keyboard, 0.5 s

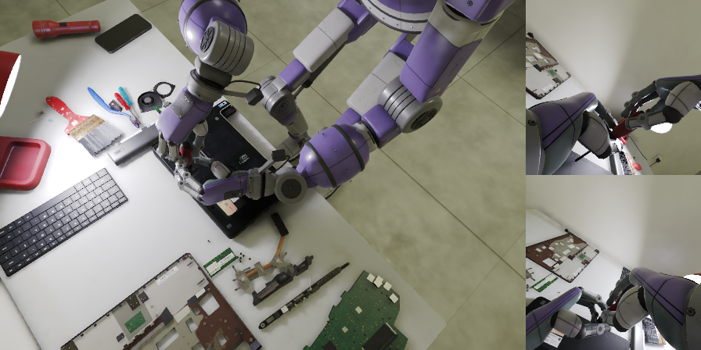R -99 636 369, -1 100 -4, -78 -3 -62, 11, tips 23 34 123, 23 59 124, 5 62 124, -10 43 55. L -111 681 371, -80 2 60, 60 5 80, 10, tips 15 -30 124, 21 -55 126, 4 -54 125, -10 -34 99. Base. Camera 788, 7 89 45, 100 -8 0

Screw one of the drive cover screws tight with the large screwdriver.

R> a2 r3 w4 q25 j1 z24 thumb -6 -13 1 index 0 11 1 middle 1 10 1 ring 0 -2 7 L> x1
